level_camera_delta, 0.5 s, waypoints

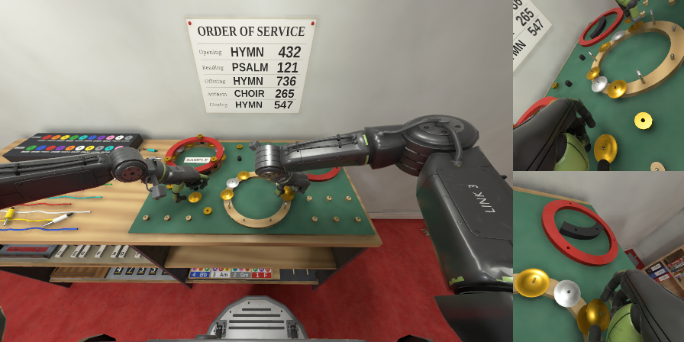R 110 465 356, -1 100 0, 87 1 50, 22, tips 17 22 106, 17 73 107, 6 45 65, -10 42 58, -22 41 53. L -211 470 346, 0 100 -1, -73 -1 -69, 31, tips 16 -15 107, 16 -78 108, 6 -43 74, -10 -41 66, -21 -39 60. Base. Head 0 46. Camera 515, 0 72 70, 100 0 0

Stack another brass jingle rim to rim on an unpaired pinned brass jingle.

R499514499501502500485t500503499i500497499m500500500r500500500l500500500 L496510503500500500501t500500501i500500500m500500500r500500499l500501499 B500500500
